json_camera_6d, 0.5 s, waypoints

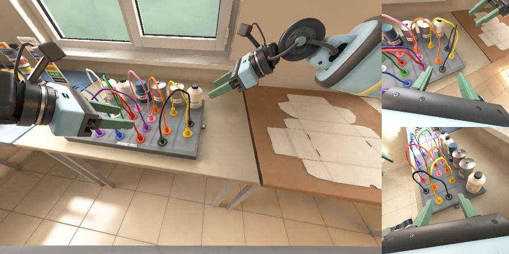R 78 -122 402, -69 26 67, 35 -70 63, 60. L -172 -25 314, 50 7 86, 71 53 -46, 60. Base. Head 0 48. Camera 444, 0 -67 -74
{"right": {"position": [0.078, -0.122, 0.402], "rotation": [-0.634, -0.668, -0.390, 0.348, -0.696, 0.628], "gripper": 0.060}, "left": {"position": [-0.172, -0.025, 0.314], "rotation": [0.491, -0.844, -0.214, 0.711, 0.531, -0.461], "gripper": 0.060}, "base": [0.000, 0.000, 0.000], "head": [0.001, 0.837]}

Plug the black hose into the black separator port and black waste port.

{"done": true}
